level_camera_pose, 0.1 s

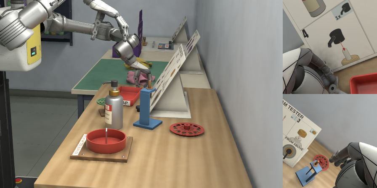R -119 216 1480, 0 100 0, 100 0 -3, 104, tips 9 -10 133, 25 112 135, 7 113 135, -11 113 131. L 22 552 1972, 0 100 0, -98 0 -22, 24, tips 15 -31 134, 25 -70 135, 6 -71 135, -11 -71 131. Base. Camera 577, 1 29 96, 100 -3 0
R470554620500600500600500497104t500500500i500500500m500500500r500500500 L505638743500600500402500478024t500500500i500500500m500500500r500500500 B500500500

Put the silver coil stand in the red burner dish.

L505639743500600500402500478016t501496500i500505500m500504500r500505500
